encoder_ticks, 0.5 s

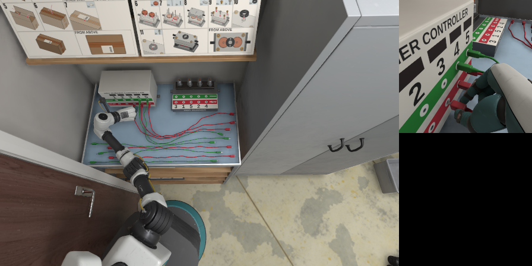R joints 47 16 48 -44 -95 136, 545 -550 949, 33 -52 -79, -77 -63 10, 1, tips 16 36 124, 16 59 126, 6 45 62, -11 43 55, -22 42 51. Torso joints 354. Base. Camera -114 -293 2094, 20 -28 -94, -83 -56 -1
2584,2234,2591,1548,969,3596,1,16,36,124,16,59,126,6,45,62,-11,43,55,-22,42,51,354,0,0,2048

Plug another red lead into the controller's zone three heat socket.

2587,2235,2584,1547,975,3599,0,20,62,112,21,31,112,6,45,63,-11,44,55,-22,42,51,354,0,0,2048
